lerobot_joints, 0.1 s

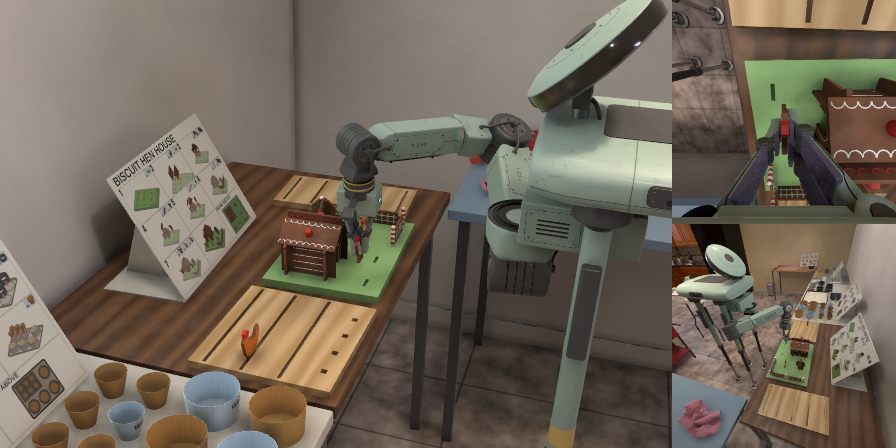R joints 80 107 -69 126 -71 103 -41, 569 -117 100, 1 -17 -99, 100 2 1, 6. Torso joints 556. Base. Camera 116 1370 926, 29 -85 -45, -95 -33 1
{"j1.pos": 80.4, "j2.pos": 106.7, "j3.pos": -69.1, "j4.pos": 126.5, "j5.pos": -70.8, "j6.pos": 102.9, "j7.pos": -41.5, "grip.pos": 5, "t1.pos": 555.7, "forward.pos": 0.0, "left.pos": 0.0, "turn_left.pos": 0.0}

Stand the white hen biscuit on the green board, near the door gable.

{"j1.pos": 88.2, "j2.pos": 107.2, "j3.pos": -71.0, "j4.pos": 125.6, "j5.pos": -73.0, "j6.pos": 100.6, "j7.pos": -50.9, "grip.pos": 7, "t1.pos": 556.3, "forward.pos": 0.0, "left.pos": 0.0, "turn_left.pos": 0.0}
